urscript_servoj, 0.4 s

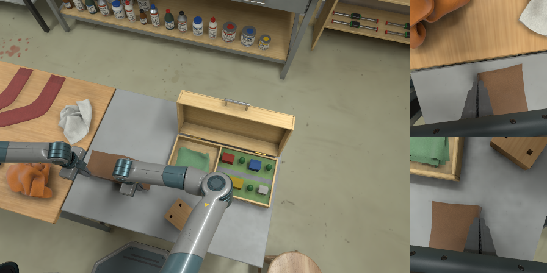R joints 77 16 -99 109 -106 82 5, 488 10 26, 0 0 -100, -100 0 0, 2. L joints 78 52 -100 121 -107 77 -18, 489 255 29, 0 -1 -100, 100 -1 0, 2. Torso joints 725. Base. Camera 268 -339 1265, 39 10 -92, 25 -97 0
servoj([1.3449, 0.2794, -1.7271, 1.8950, -1.8543, 1.4316, 0.0830]) # right
rq_move(251) # right
servoj([1.3617, 0.9018, -1.7509, 2.1116, -1.8696, 1.3396, -0.3223]) # left
rq_move(251) # left
set_torso([0.725])
set_base([0.000, 0.000, 0.0000])

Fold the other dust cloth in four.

servoj([1.3443, 0.2787, -1.7278, 1.8903, -1.8542, 1.4310, 0.0788]) # right
servoj([1.3602, 0.9016, -1.7513, 2.1074, -1.8707, 1.3387, -0.3253]) # left
rq_move(252) # left
set_base([0.000, 0.000, 0.0003])
